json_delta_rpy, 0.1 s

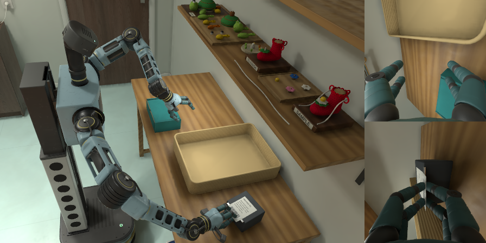R 569 -531 80, 92 26 -30, -29 -8 -95, 0, tips 19 -6 130, 19 6 130, -19 5 130, -19 -6 130. L 525 18 183, 64 3 -77, -77 -3 -64, 85, tips 19 51 131, 19 -50 131, -19 -50 131, -19 50 131. Base. Camera 148 -1050 1070, 25 72 -64, 96 -27 7

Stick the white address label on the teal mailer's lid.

{"right": {"position": {"x": 1.3, "y": 0.4, "z": 6.6}}}
